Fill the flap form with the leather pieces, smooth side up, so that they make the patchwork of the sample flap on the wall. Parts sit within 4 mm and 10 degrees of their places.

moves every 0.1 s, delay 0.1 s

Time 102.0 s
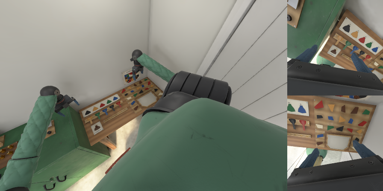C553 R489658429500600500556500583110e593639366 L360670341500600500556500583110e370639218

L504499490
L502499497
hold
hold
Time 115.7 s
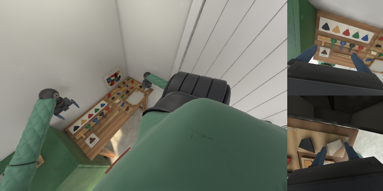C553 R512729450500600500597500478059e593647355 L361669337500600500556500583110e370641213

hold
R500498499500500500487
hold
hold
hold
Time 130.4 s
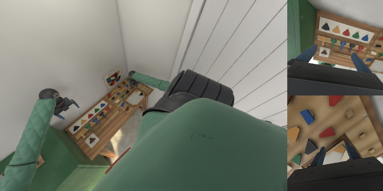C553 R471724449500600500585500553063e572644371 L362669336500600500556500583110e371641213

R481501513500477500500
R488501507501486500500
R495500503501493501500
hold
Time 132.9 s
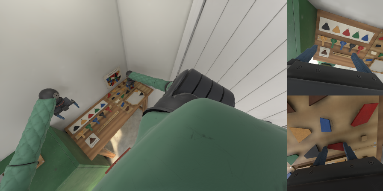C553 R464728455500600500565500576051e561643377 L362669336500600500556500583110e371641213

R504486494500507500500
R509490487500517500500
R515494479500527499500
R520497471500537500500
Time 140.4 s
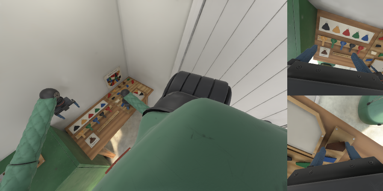C552 R462724386500600500516500401064e560681306 L362669338500600500556500583110e371641215

R531498534500459500500
R531499534499457500500
R532498536500456500500
R532497536500456500500
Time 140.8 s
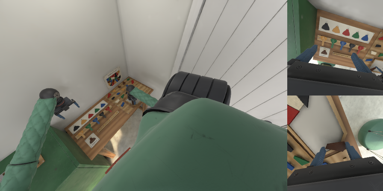C552 R474724400500600500569500428064e577670327 L362669337500600500556500583110e371641214

R530497533500458500500
R530497533500458500500
R526501529500463501500
R521507523500472501500
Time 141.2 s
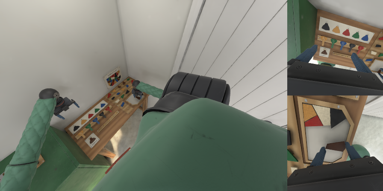C552 R487724415500600500599500484064e592653347 L361669337500600500556500583110e370641214

R515510515500480500500
R508508507500489500500
R503504502500496500500
R501501499500499500500
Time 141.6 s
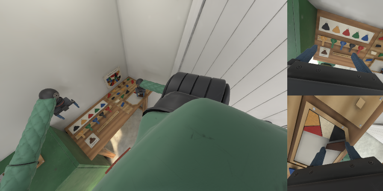C553 R493728423500600500599500515064e596646354 L361669337500600500556500583110e370641213

hold
hold
hold
hold
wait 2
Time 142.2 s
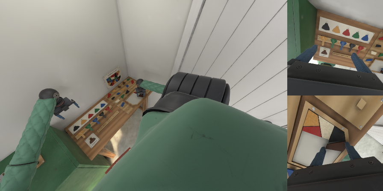C553 R493729423500600500599500516064e596646354 L361669337500600500556500583110e370641213

R500500499
R501502499
R502501499
R503499499
hold
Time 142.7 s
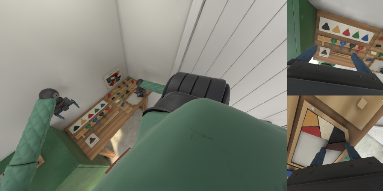C553 R494730423500600500599500516064e596646354 L361669337500600500556500583110e370641213

hold
hold
R500498499500500500504
hold
hold
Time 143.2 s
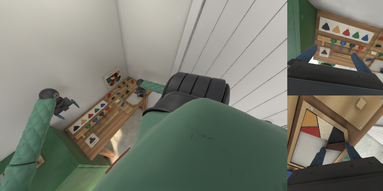C553 R494730423500600500599500516067e597646354 L361669337500600500556500583110e370641213

hold
R501495499
R501490499e497496507
R500489499
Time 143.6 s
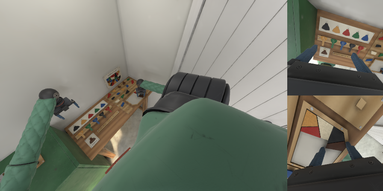C553 R494729423500600500599500516068e597646354 L361669337500600500556500583110e370641213

R500493499
hold
hold
R500494499
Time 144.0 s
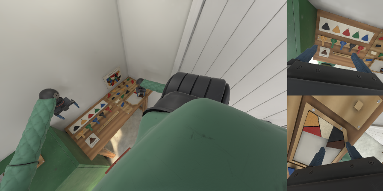C553 R494727423500600500599500516068e598644355 L361669337500600500556500583110e370641213

R500491499
R497490500501498500500
R491490502500496500500
R478493507500490500500
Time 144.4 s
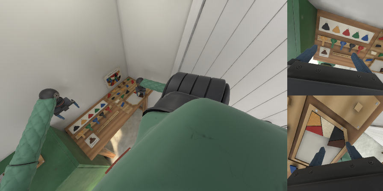C553 R493724423500600500598500518068e598644356 L361669337500600500556500583110e370641213

R465496511500484500500
R452497515500478500500
R444498518500474500500
R443498518500474500500
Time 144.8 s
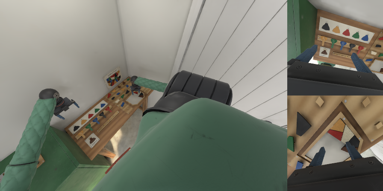C553 R476724429500600500590500543068e586644364 L361669337500600500556500583110e370641213

R446497516501476500500
R455498514501479501500
R468501509500485501500
R481502505500491500500
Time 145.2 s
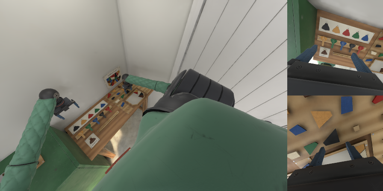C553 R455724436500600500571500571068e566645373 L362670336500600500556500583110e371641213

R491500502501495500500
R497499500
hold
hold
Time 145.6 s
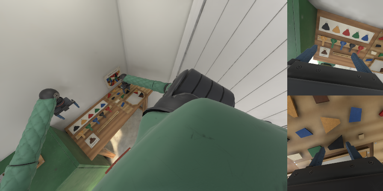C553 R451725437500600500566500575068e559645375 L362669337500600500556500583110e371641213

hold
R501505498
R501510498
R501509498
R500503499
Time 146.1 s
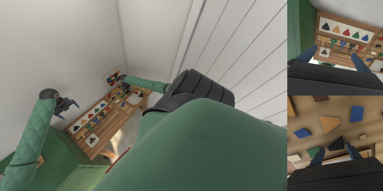C553 R451728437500600500566500575068e559646374 L362669337500600500556500583110e371641213

R500500499
hold
hold
R501498499500500500488
hold
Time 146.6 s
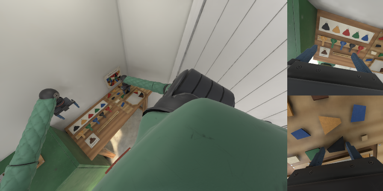C553 R451729437500600500566500575068e558647374 L362669337500600500556500583110e371641213

hold
hold
R500497499
R500492499
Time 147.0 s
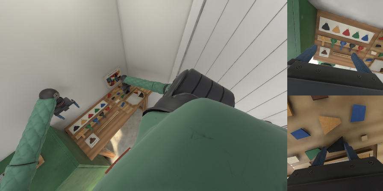C553 R451729437500600500566500575057e558647374 L362669337500600500556500583110e371641213

R501487498500501500500
R502484498500503500500
R503485498500507500500
R508489497500516500500
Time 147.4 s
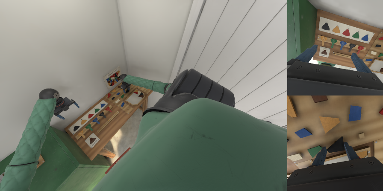C553 R452725437500600500568500573057e560646374 L362669337500600500556500583110e371641213

R513495495500526500500
R517498494500536500500
R520498493500543500500
R522498493500545500500
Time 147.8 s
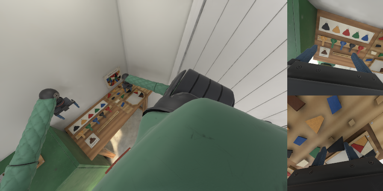C553 R457723436500600500593500537057e564649370 L362669337500600500556500583110e371641213

R522499493500545500500
R522499493501546500500
R521498493500546499500
R521498493500545499500
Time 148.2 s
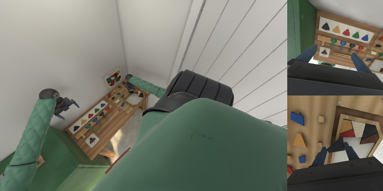C553 R467723433500600500596500471057e568657358 L362669337500600500556500583110e371641213

R520500494500542499500
R516506495501533500500
R512512496501525500500
R507512497500515500500
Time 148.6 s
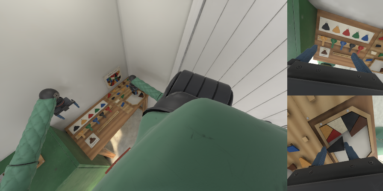C553 R474725432500600500565500424057e567665346 L362669337500600500556500583110e371641213

R503509498500507500500
R502504499501503499500
R501500498
R500498498
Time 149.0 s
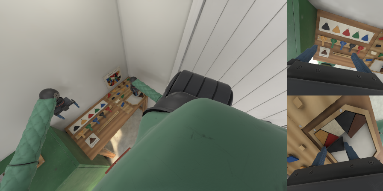C553 R476729431500600500556500417057e566667342 L362669337500600500556500583110e371641213

hold
hold
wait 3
R500500499
R500502499500499500500
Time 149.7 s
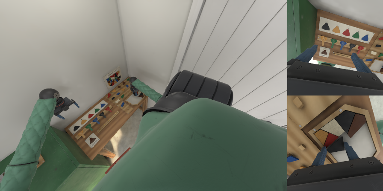C553 R476729431500600500556500417057e566667342 L362669337500600500556500583110e371641213

R500502500
R500499501
hold
hold
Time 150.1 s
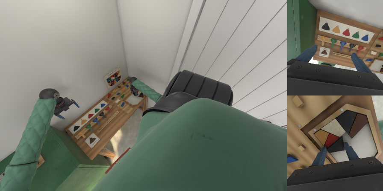C553 R475730432500600500557500418057e565667342 L362669337500600500556500583110e371641213

hold
R500498499500500501504
hold
R500498499500500500500
hold
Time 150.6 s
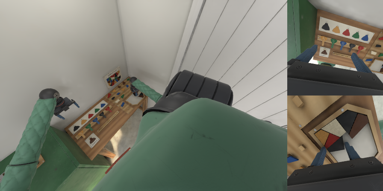C553 R475730432500600500557500418061e565667342 L362669337500600500556500583110e371641213

R500495499
R500490499
R501489498
R501493498
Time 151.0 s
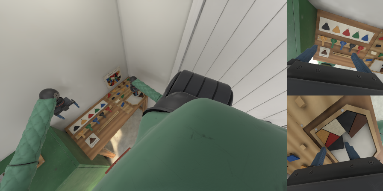C553 R475728432500600500557500418061e565667342 L362669337500600500556500583110e371641213

hold
hold
hold
R497496498500498500486
R492493497500495500500
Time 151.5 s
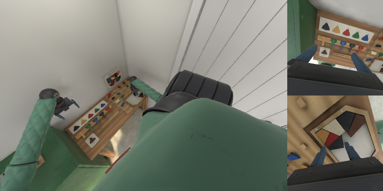C553 R475727432500600500557500418061e566667342 L362669337500600500556500583110e371641213

R481492493500488500500e490496514
R469493489500480500500e486494519
R458495486500474500500
R451497483500469500500
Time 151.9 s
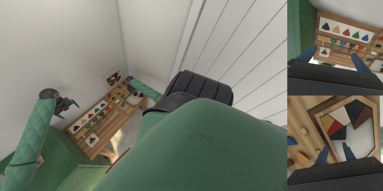C553 R465725429500600500574500433047e564665347 L361669337500600500556500583110e371641213

R450497483500468500500
R453497484500470501500
R461498486500475501500
R472499489500482500500
